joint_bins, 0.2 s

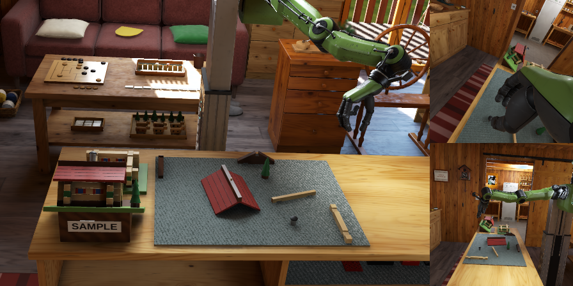R joints 47 70 28 -104 120, 208 -807 366, 0 -27 -96, -100 -1 1, 27, tips 15 26 124, 24 67 125, 7 68 125, -10 40 66. Torso joints 847. Base. Camera -356 -2123 1036, 11 87 -49, 99 -8 8

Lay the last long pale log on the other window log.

128 128 128 128 128 72 128 128 128 128 128 128 128 128 128 128 128 128 128 135 128 128
